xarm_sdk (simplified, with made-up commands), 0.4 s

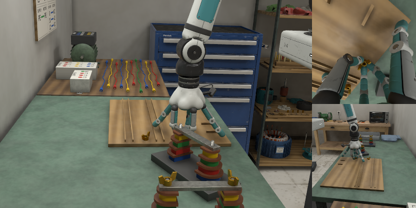R 479 45 26, 0 0 -100, 38 92 0, 12, tips 0 -14 146, 104 -34 137, 8 12 146, -8 11 146, -103 -33 137. Base. Camera 671 1071 451, -9 -95 -31, -100 9 4
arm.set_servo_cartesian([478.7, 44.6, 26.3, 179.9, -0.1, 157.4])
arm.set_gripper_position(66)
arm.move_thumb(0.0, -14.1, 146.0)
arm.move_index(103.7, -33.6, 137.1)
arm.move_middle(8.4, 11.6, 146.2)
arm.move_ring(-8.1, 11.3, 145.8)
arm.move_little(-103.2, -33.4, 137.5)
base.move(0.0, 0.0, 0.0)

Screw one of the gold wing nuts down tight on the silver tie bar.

arm.set_servo_cartesian([478.3, 44.8, 31.5, 179.9, -0.1, 157.4])
arm.set_gripper_position(0)
arm.move_thumb(0.0, -6.2, 141.7)
arm.move_index(101.0, -33.1, 139.1)
arm.move_middle(4.4, 5.7, 142.6)
arm.move_ring(-4.8, 6.0, 142.4)
arm.move_little(-100.1, -32.9, 139.8)
